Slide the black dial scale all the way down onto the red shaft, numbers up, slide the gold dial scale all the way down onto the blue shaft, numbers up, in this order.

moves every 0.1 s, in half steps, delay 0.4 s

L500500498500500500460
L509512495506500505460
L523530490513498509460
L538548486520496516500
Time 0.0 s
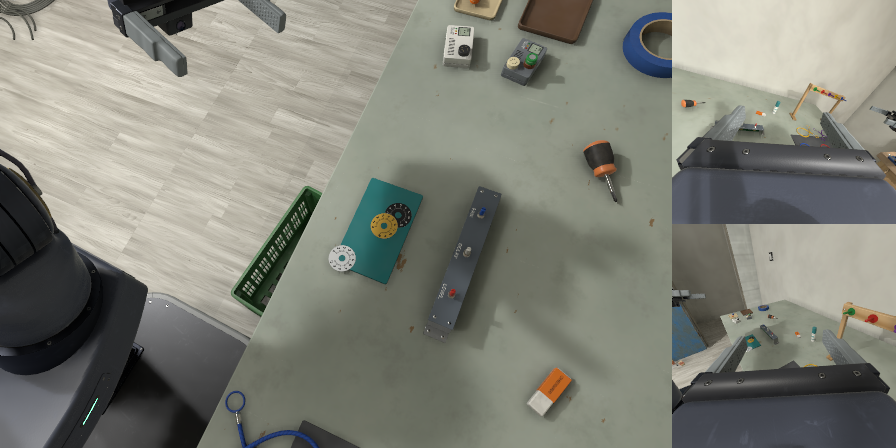C568 R440587207583515554555497417110e330530183 L466590333570507429434467432110e362549346

R498500498 L546560481526494521500
L550566479528494523460
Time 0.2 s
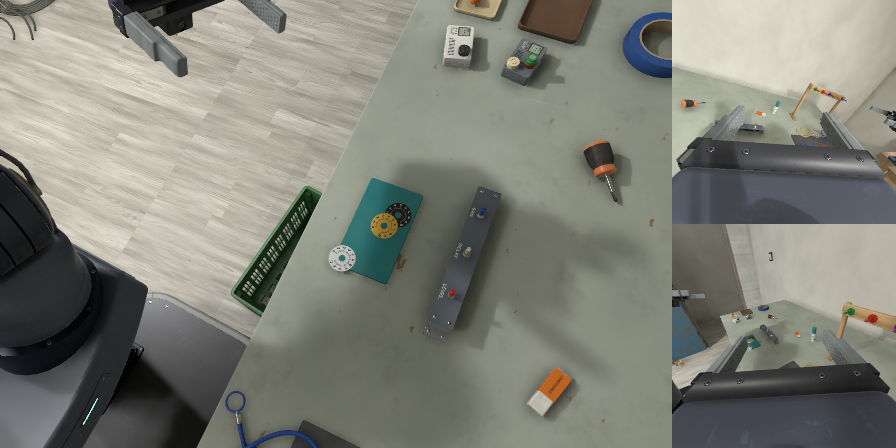C568 R440587208583515554555497417110e330530183 L466591333570508429434467432110e362549346

L550568479528494523460
L552568479530494523466
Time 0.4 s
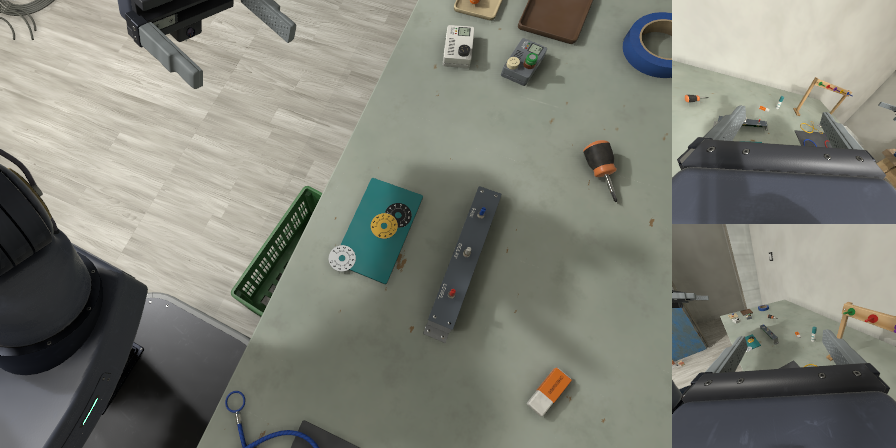C568 R440587208583515554555497417110e330530183 L469595331570515430436468430101e365548346

L550566481530494521500
L550568481530494521500
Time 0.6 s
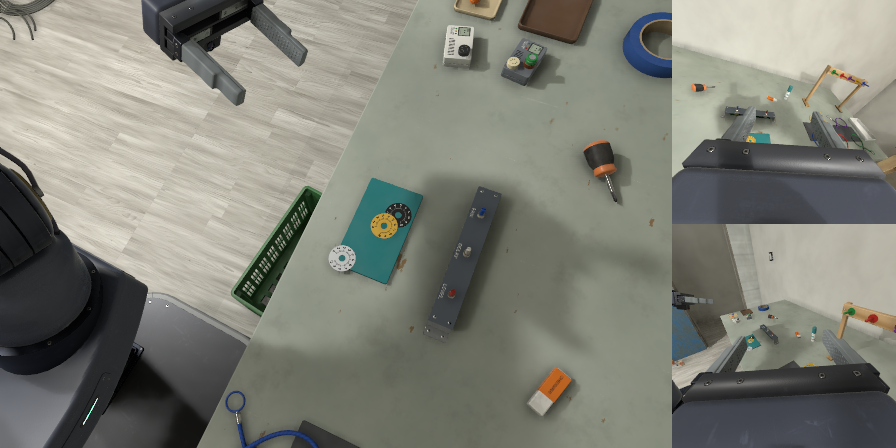C568 R440587207583515554555497417110e330530183 L476603329569530434441471424066e374542344

L548566481528494521500e579484474
L544560482526494521500e563498492
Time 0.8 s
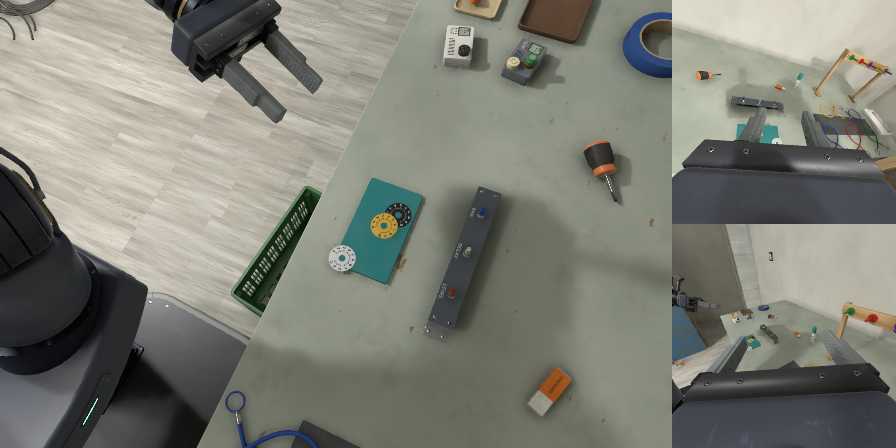C568 R440587207583515554555497417110e330530183 L482611327567543440445474420037e383539342

L540554486524494519500e549508509
L537550488522496518500e549514515
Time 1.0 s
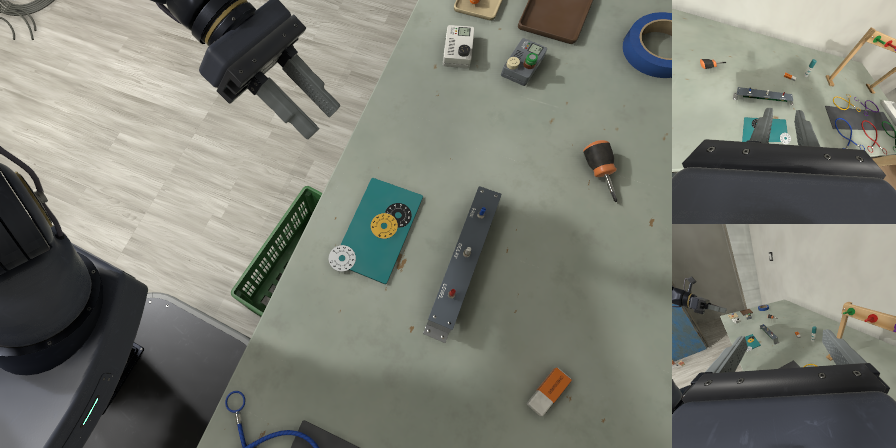C568 R440587207583515554555497417110e330530183 L486616325565552445448478418032e388537340

L535548488522496518500e551514511
L531546487522496516500e554512502
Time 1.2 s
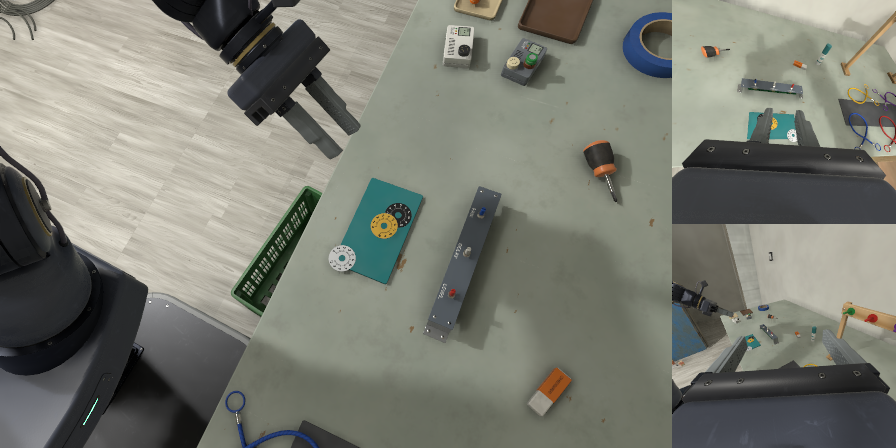C568 R440587207583515554555497417110e330530183 L492625322561564453452483414032e399536338

L529546487520496516500e559512496
L530550485522496516500e565514491
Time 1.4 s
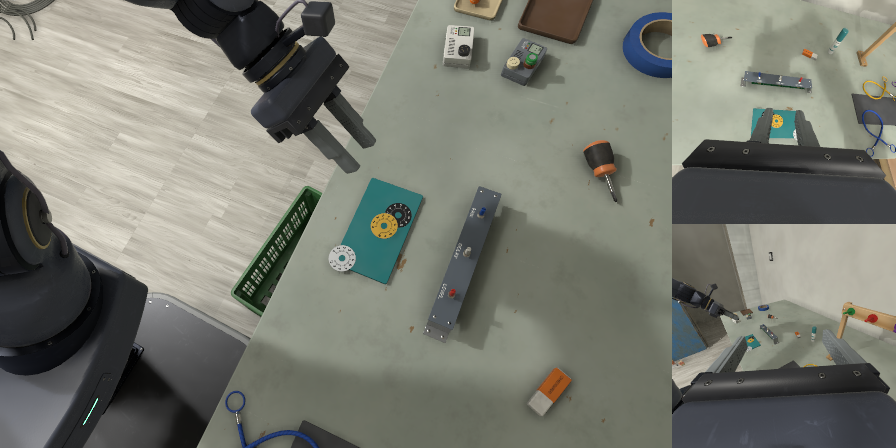C568 R440587207583515554555497417110e330530183 L495630322558570458453486413032e402537339

L529552487522496516500e568516487
L532564485515496512500e572532501
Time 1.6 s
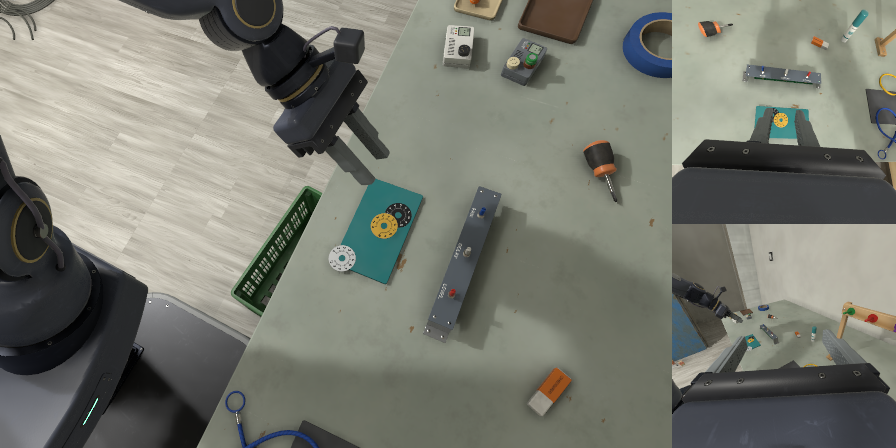C568 R440587207583515554555497417110e330530183 L500636320553578466456492411032e410539340

L534576485e572548519
L527574487e562552526
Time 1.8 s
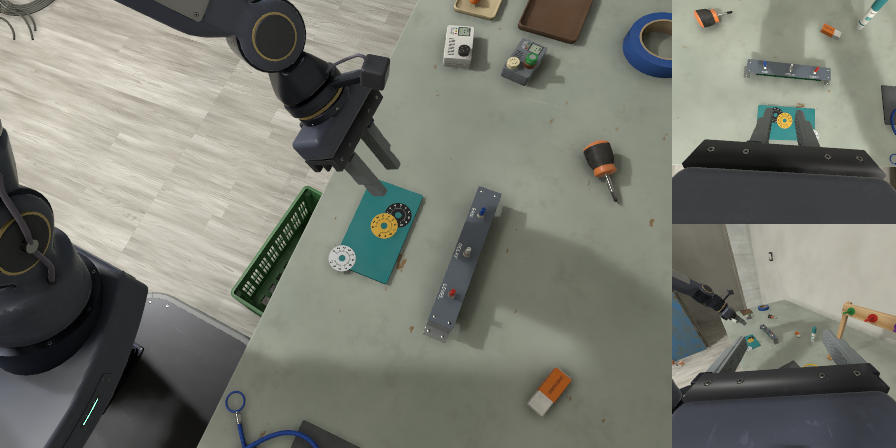C568 R440587207583515554555497417110e330530183 L504642319548584473457496410032e417541340

L519562490e546548525
L509534495e525528515
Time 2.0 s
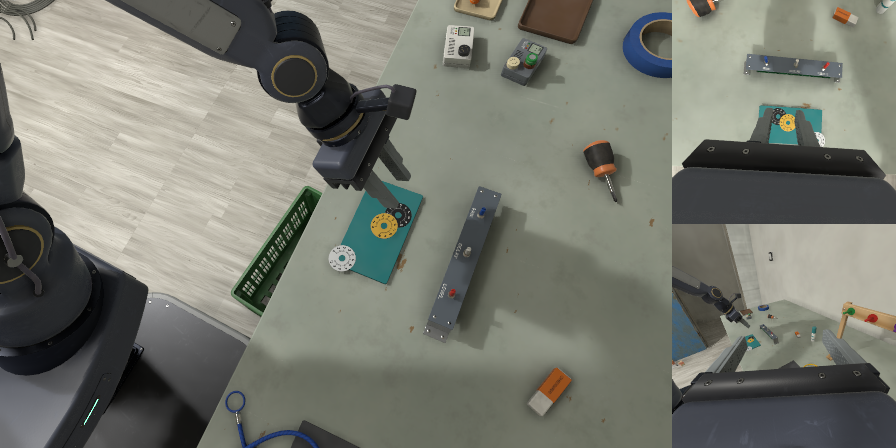C568 R440587207583515554555497417110e330530183 L507648317544587479459499409032e425544340

R498498500 L500510496e510510505
hold
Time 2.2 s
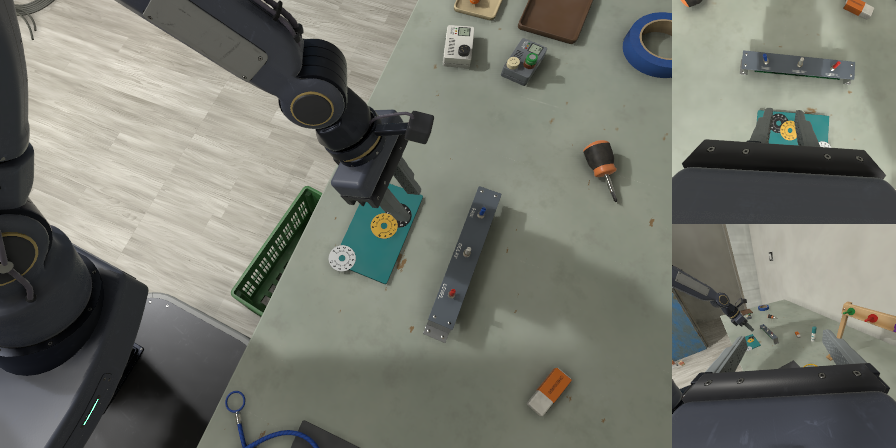C568 R440587207583515554555497417110e330530183 L511657316544588480459499409032e432550343

hold
hold
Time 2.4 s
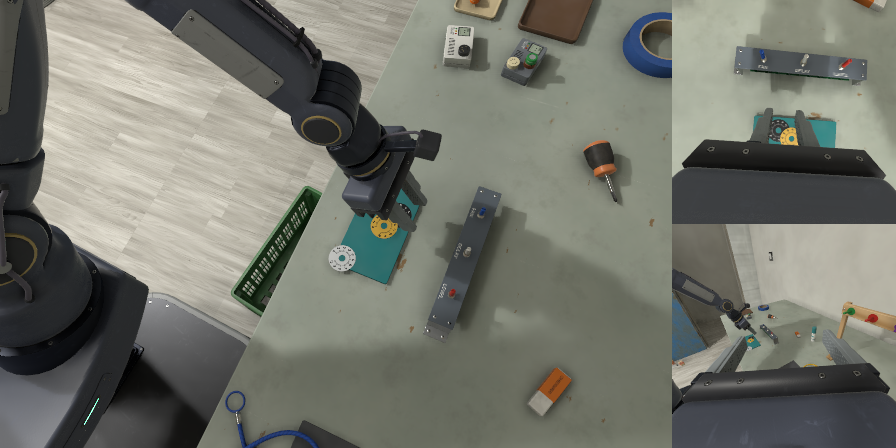C568 R440587207583515554555497417110e330530183 L512662315544588479459499409032e435554345

hold
hold
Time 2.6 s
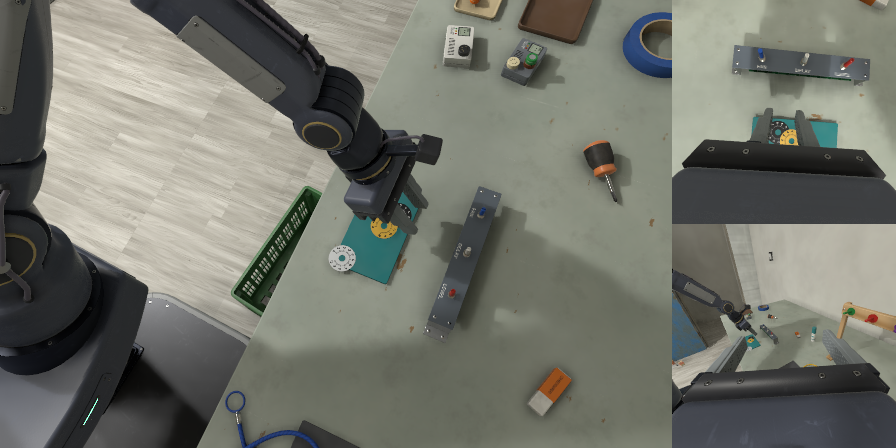C568 R440587207583515554555497417110e330530183 L512662315544587480459499409032e435554345

L496496502
hold
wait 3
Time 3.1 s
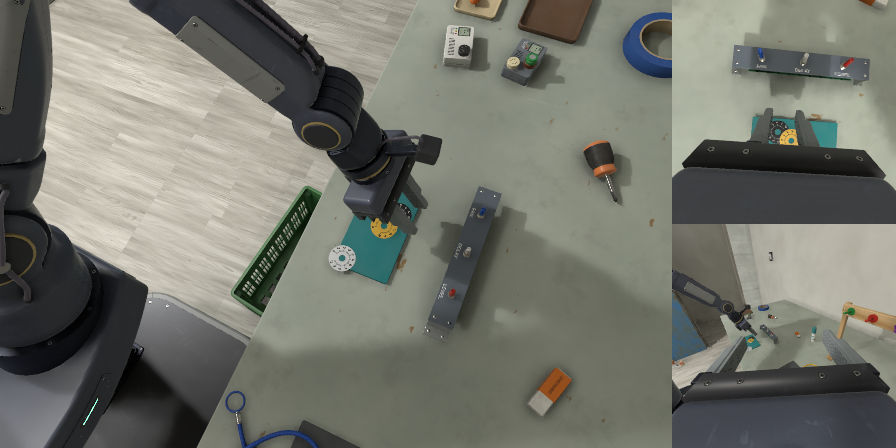C568 R440587207583515554555497417110e330530182 L512662315544587480459499409032e435553345

hold
hold
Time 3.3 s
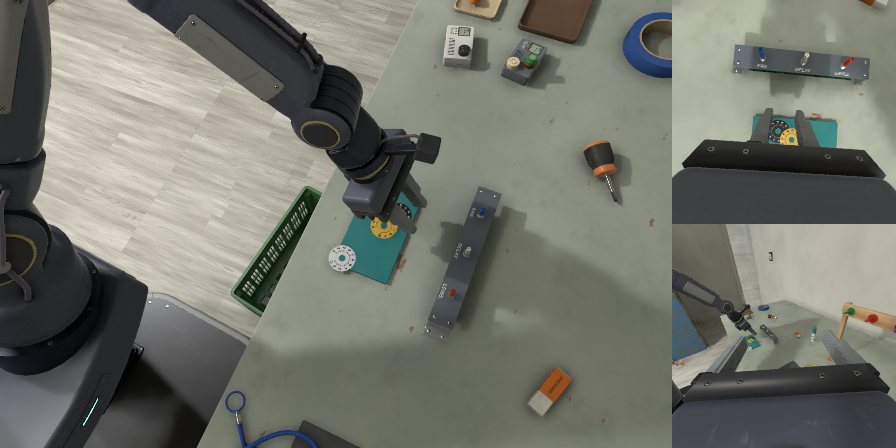C568 R440587207583515554555497417110e330530182 L512661315544587480459499409032e435553345

hold
hold
L498498498
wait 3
L488504497489500505500
L480506496477500512500
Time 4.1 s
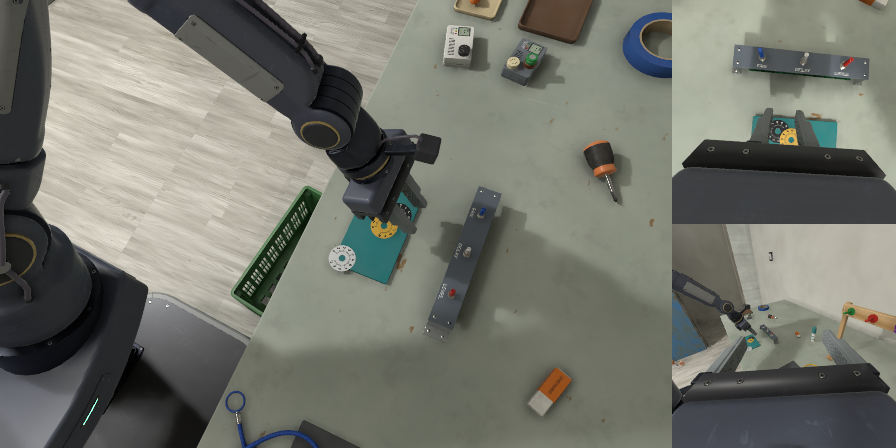C568 R440587207583515554555497417110e330530183 L512662315544587480459499409032e435553345

L478508498471500513500
L478506498469500513500
L480508496471502511500
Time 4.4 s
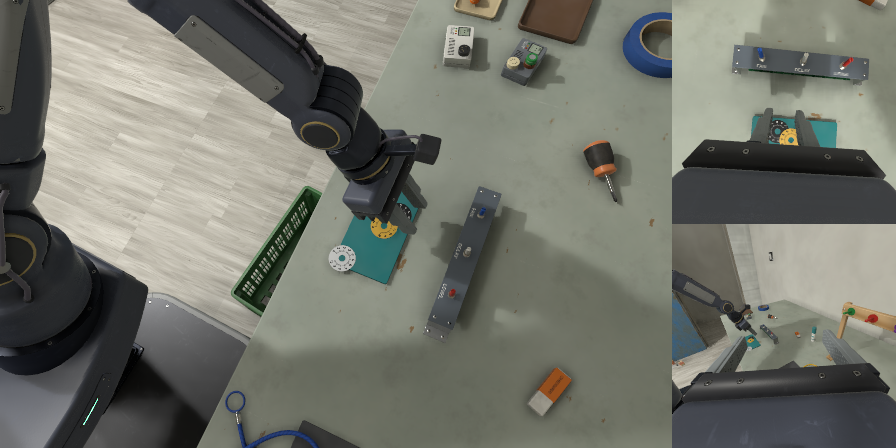C568 R440587207583515554555497417110e330530183 L512662315544587479459499409032e434555347

L484510496477500510500
L490514497487500507500
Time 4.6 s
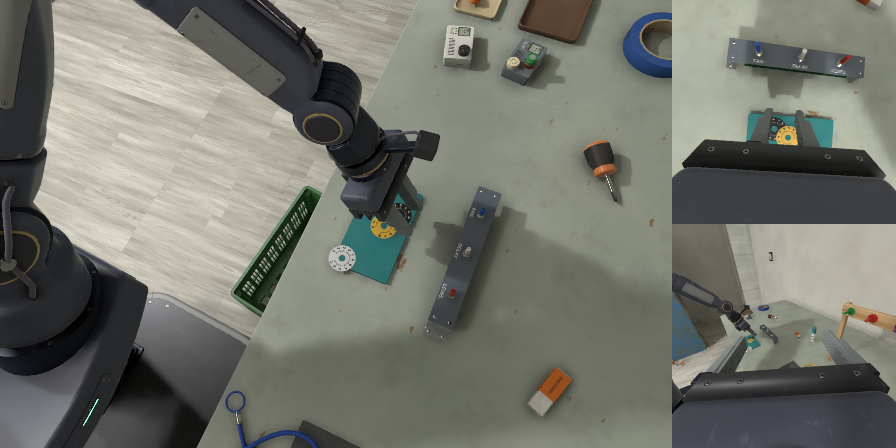C568 R440587207582515554555497417110e330530183 L509663315539587470460487409032e431560354

L494514499
L496510500
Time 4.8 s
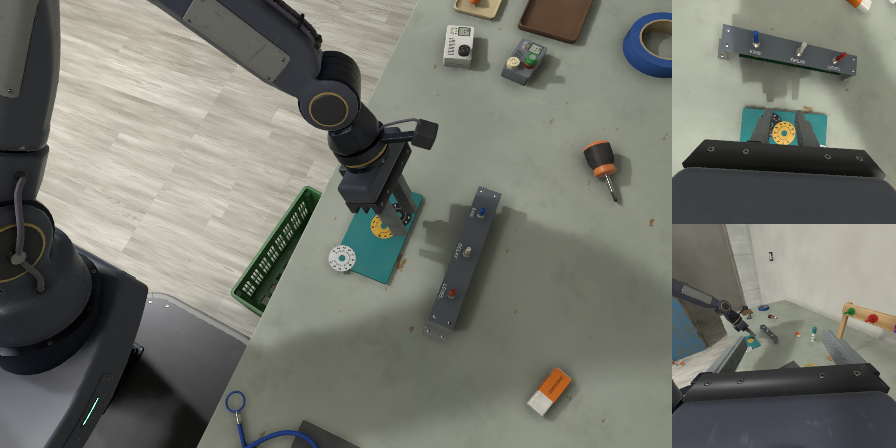C568 R440587207583515554555497417110e330530183 L507664314535585461460475412032e429566360

hold
hold
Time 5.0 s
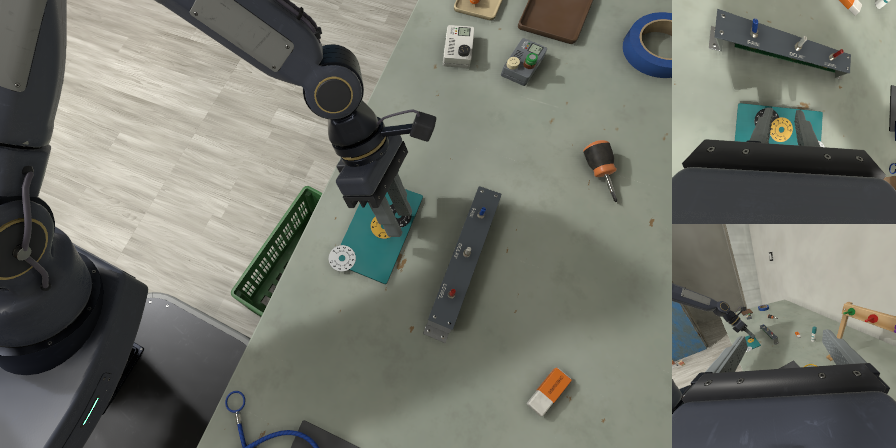C568 R440587208583515554555497417110e330530183 L506665314532583454461467414032e428570362

L489502509498500500500
L478502520
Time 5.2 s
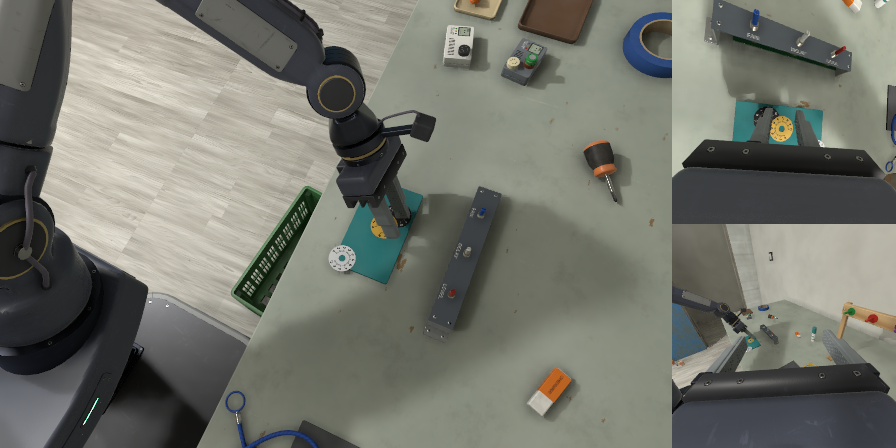C568 R440587208583515554555497417110e330530182 L506666314532583454461467414031e429570363

L471502525
R496498500 L471502525
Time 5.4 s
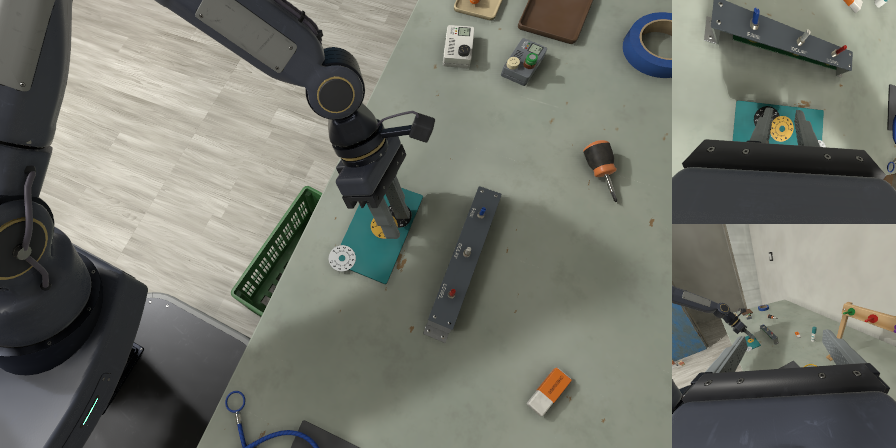C568 R440587207583515554555497417110e330530182 L506666314532583454461467414031e429570363

L473504525
L473502525
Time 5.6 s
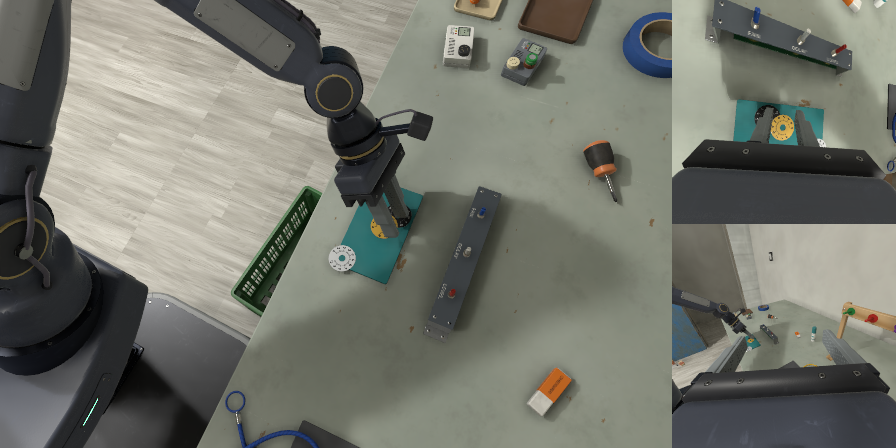C568 R440587207583515554555497417110e330530182 L504666316533582453461466415031e426571364

L473502527500500502500
L473502525
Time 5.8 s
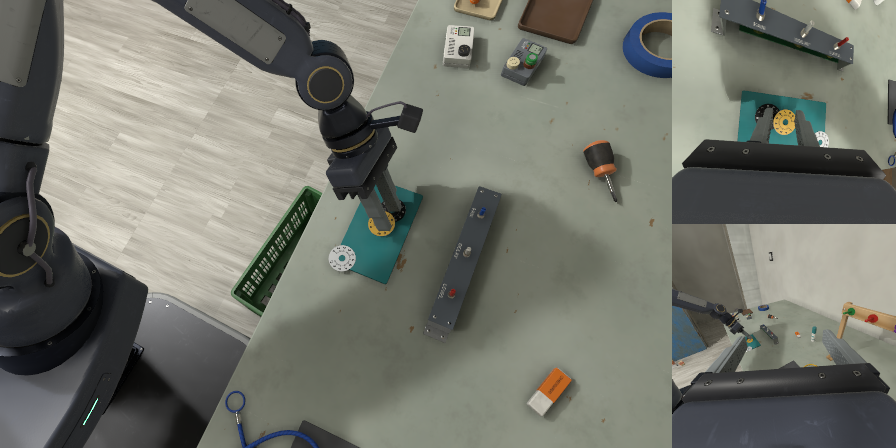C568 R440587207583515554555497417110e330530182 L502666318533582453461466415031e423571365

L474504519
L476504514e481504508
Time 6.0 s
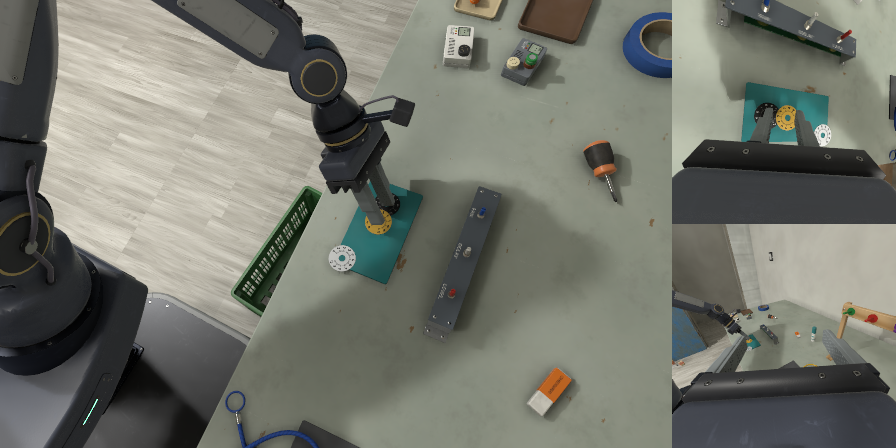C568 R440587207583515554555497417110e330530183 L499666321532582453461466414031e421570366

L479504508
L479506508
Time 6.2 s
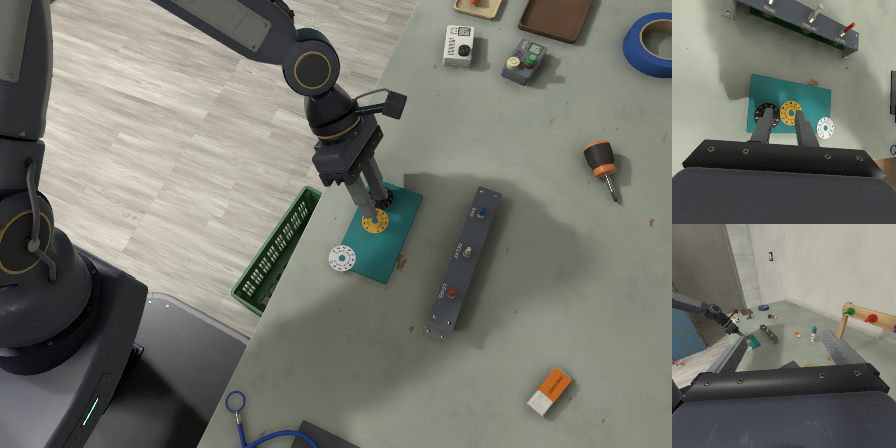C568 R440587207583515554555497417110e330530183 L497666323532582452461466415031e418570367

L477506508
L475506508
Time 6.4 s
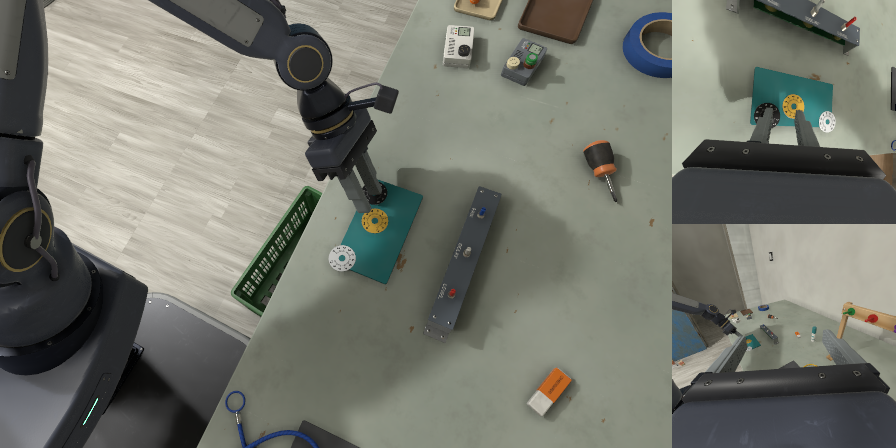C568 R440587207583515554555497417110e330530183 L495666325533582452460466415031e416571368

L485494505
L496484502502500500522
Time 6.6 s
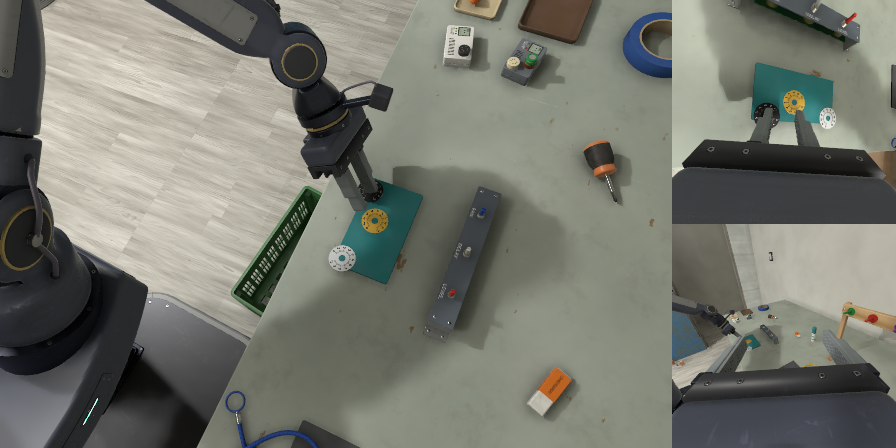C568 R440587207583515554555497417110e330530183 L494666326533582452460466415031e414571369

L506488505511500495500
L509498509523498490500
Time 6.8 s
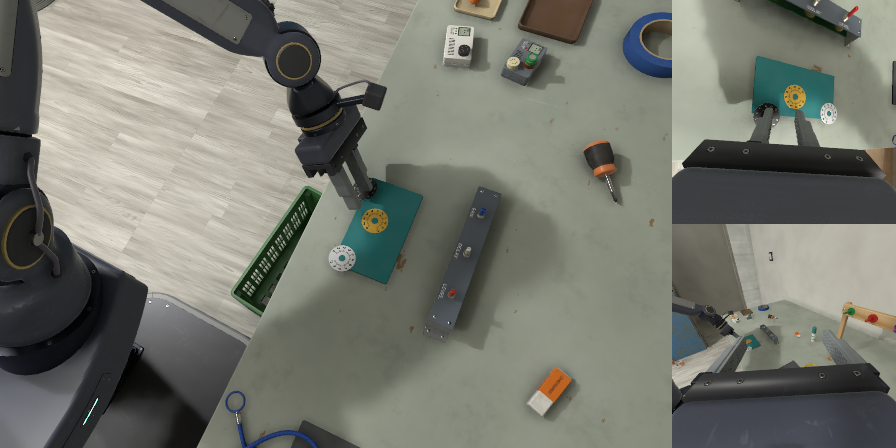C568 R440587207583515554555497417110e330530183 L491667326532582453461466415031e413570369

L509504511527500489500
L509504513529500487500
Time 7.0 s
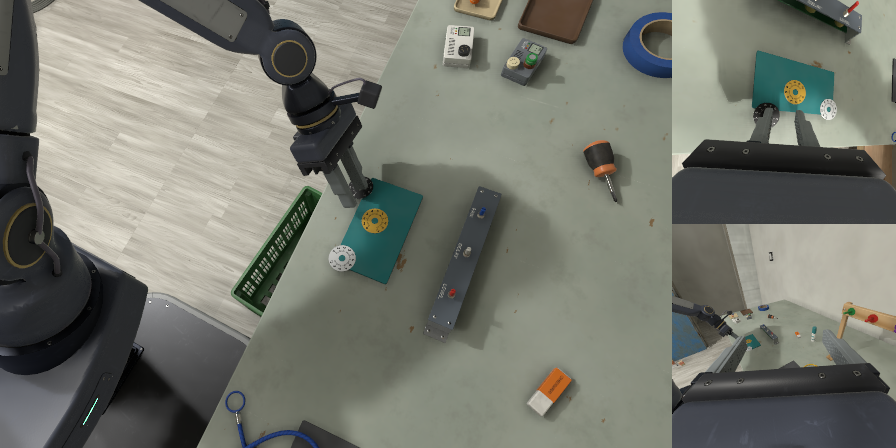C568 R440587208583515554555497417110e330530183 L491666327532582453461466414032e412569368

L509504515529500487500
L509502513527500487500
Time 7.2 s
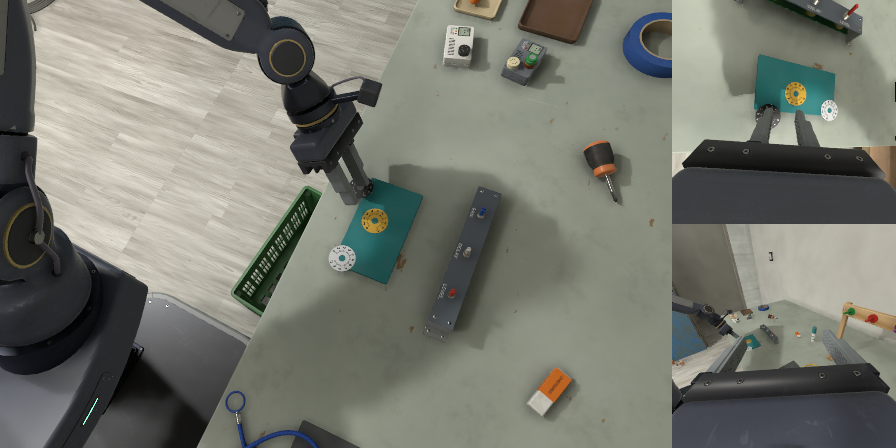C568 R440587208583515554555497417110e330530183 L492666328535584459460474412037e413565366

L505500509517500492500
hold
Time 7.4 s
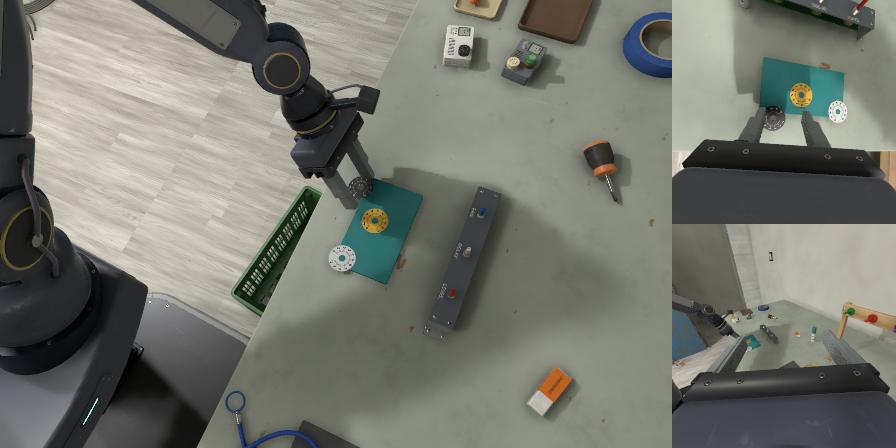C568 R440587207583515554555497417110e330530183 L493666329539587469459486410053e416561362

hold
hold
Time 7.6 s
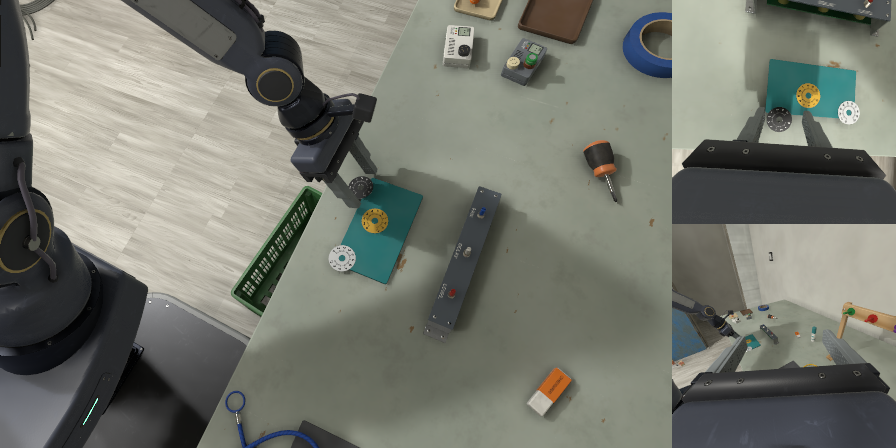C568 R440587207583515554555497417110e330530183 L494667331543587478459497409053e419556357

hold
hold
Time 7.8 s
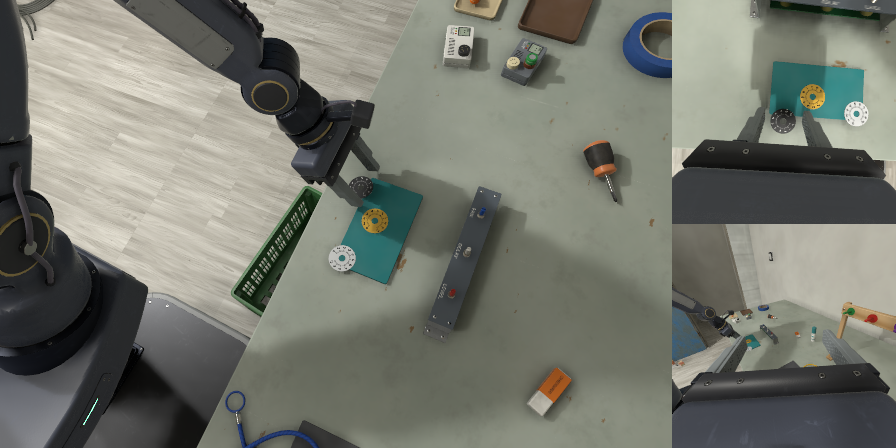C568 R440587207583515554555497417110e330530183 L494667331544587480459500409053e420555356

hold
L498504498
L498508498
L498510498502500498500
L498508498
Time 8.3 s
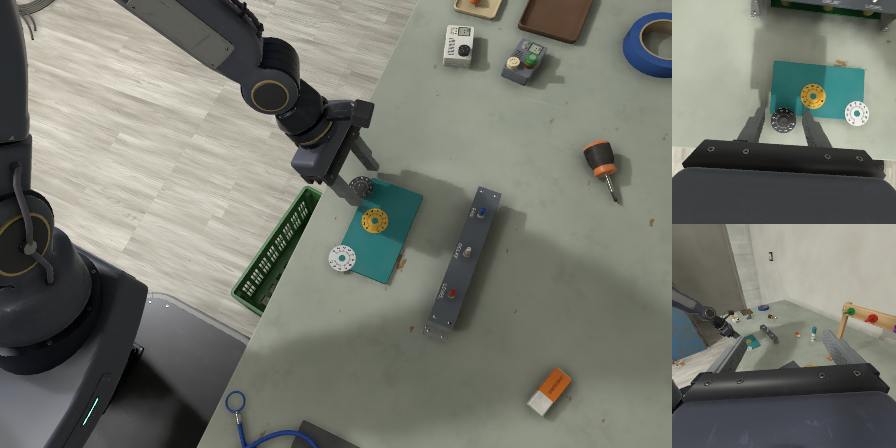C568 R440587207583515554555497417110e330530183 L494667331544587480459499409053e420555356

hold
L498500500
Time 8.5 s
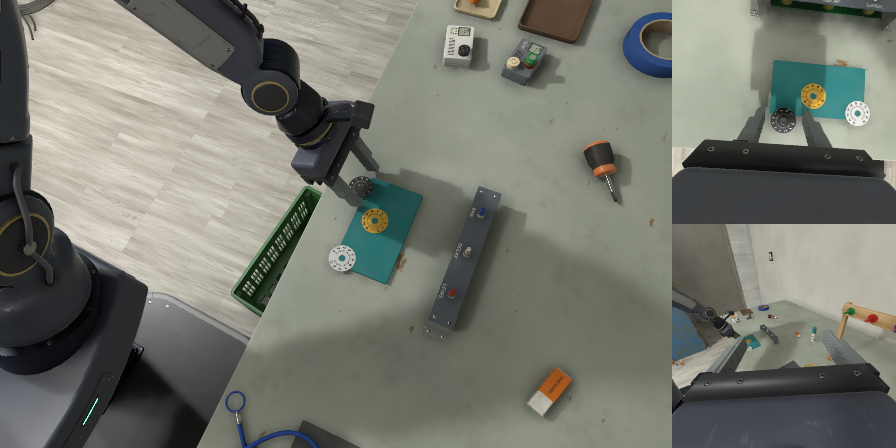C568 R440587207583515554555497417110e330530183 L494668331544587479459499409053e421556356

hold
L498498500500500500482
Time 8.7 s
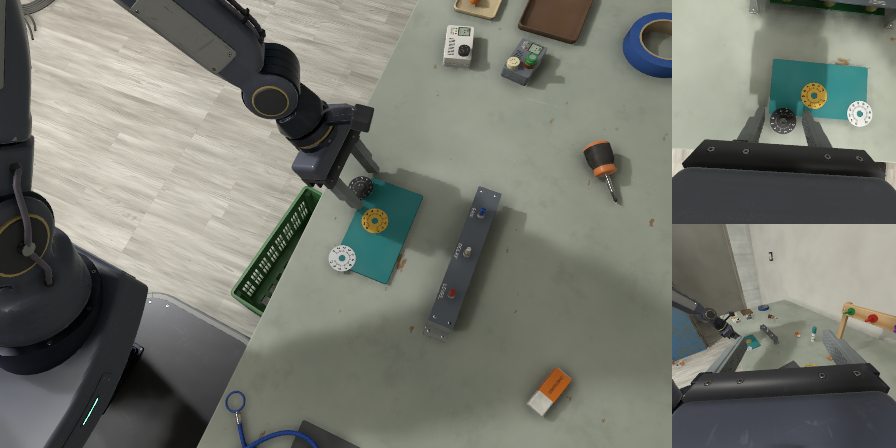C568 R440587207583515554555497417110e330530183 L494669331544587480459500409053e421556356

L498498500
hold
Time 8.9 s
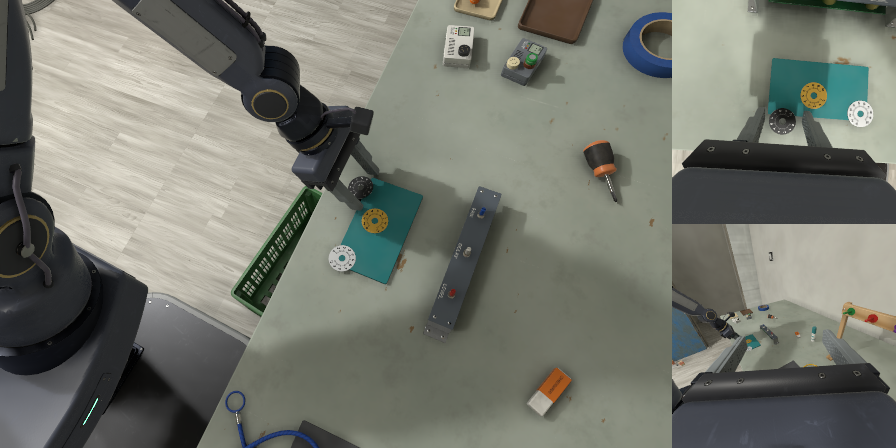C568 R440587207583515554555497417110e330530183 L494669331545587480459500409053e422556355

hold
hold
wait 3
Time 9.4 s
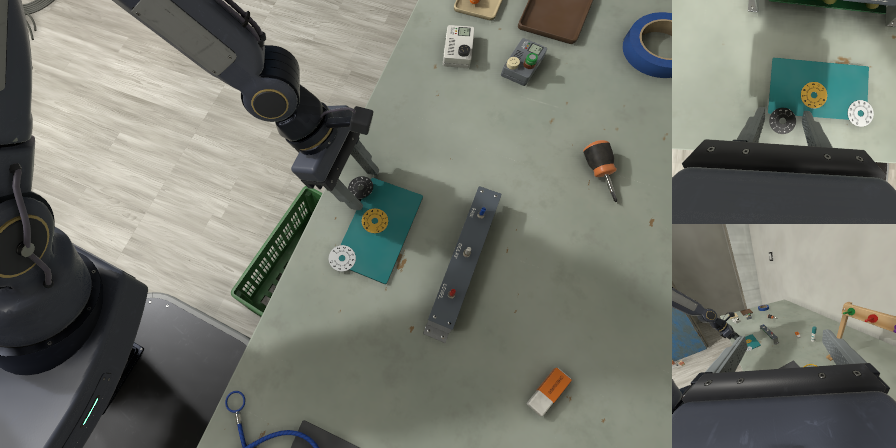C568 R440587207583515554555497417110e330530183 L494669331544587480459500409049e422556355

hold
hold
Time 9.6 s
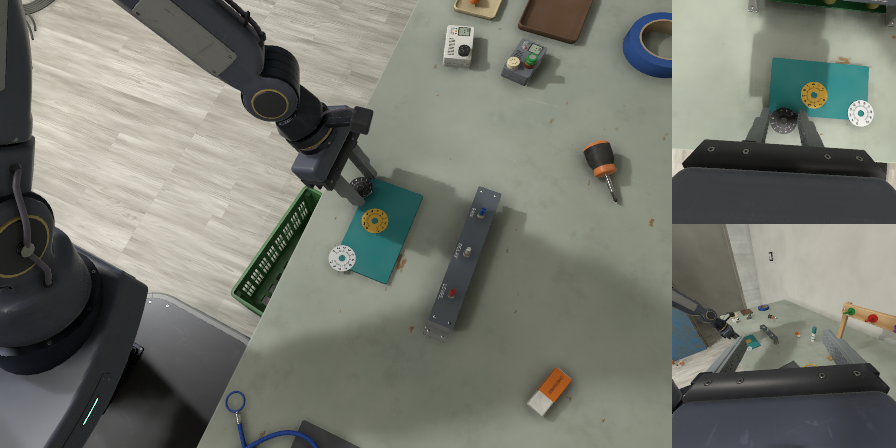C568 R440587207583515554555497417110e330530183 L494669331544587480459500409039e422556355

L503480492500500502500
L508458483502500504500
L518442464503500506500
L528440443505500511500
L540448426505500513500
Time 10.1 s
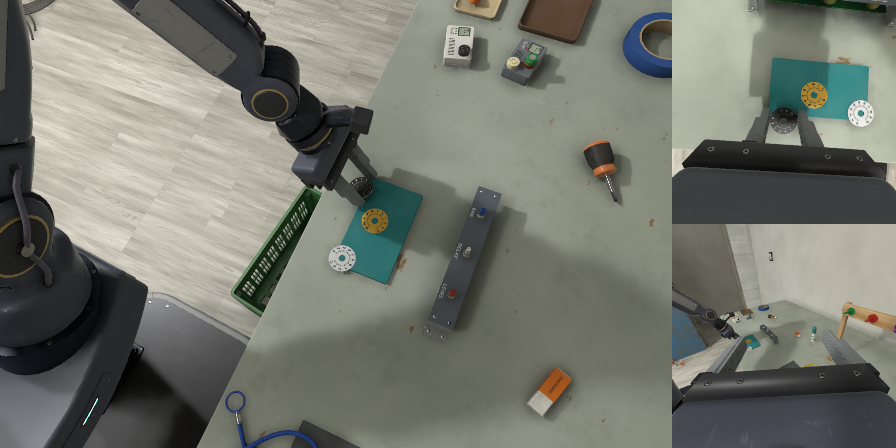C568 R440587207583515554555497417110e330530183 L494669331544587480459500409039e422556355

L545464416505500511500e543488454
L542480422503500508500e546502466
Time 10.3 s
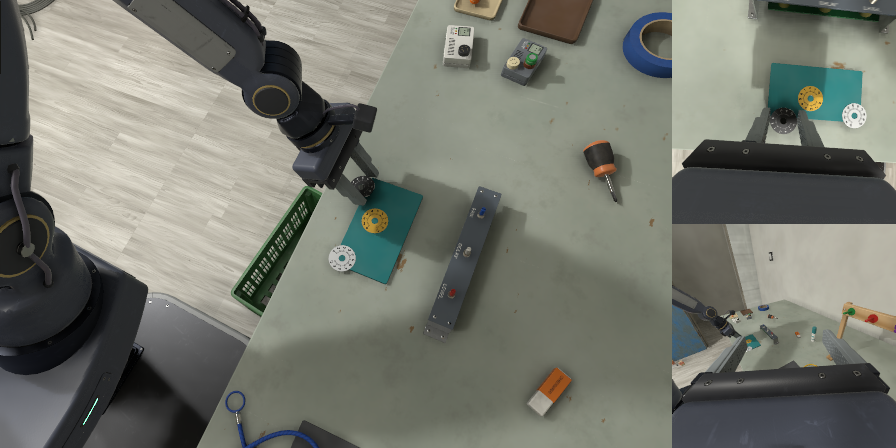C568 R440587207583515554555497417110e330530183 L495664329543588481459500409039e422550350

L527490451e530502477
L508496483e511500491
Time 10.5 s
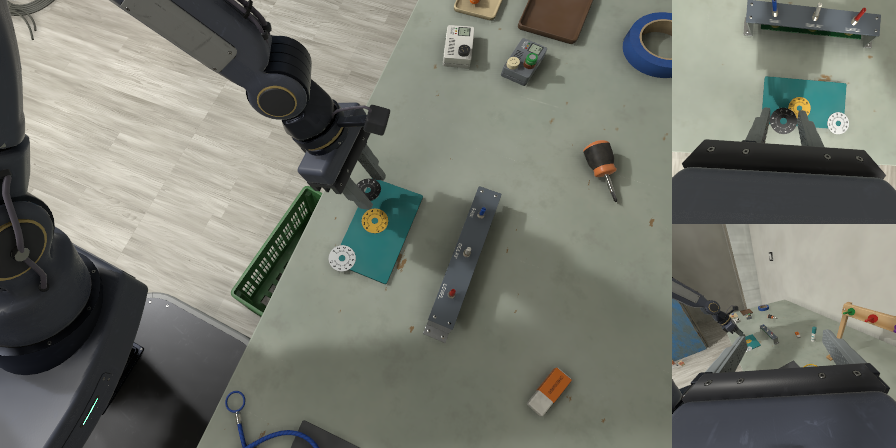C568 R440587207583515554555497417110e330530183 L499657322539591483459500409039e426546343

hold
hold
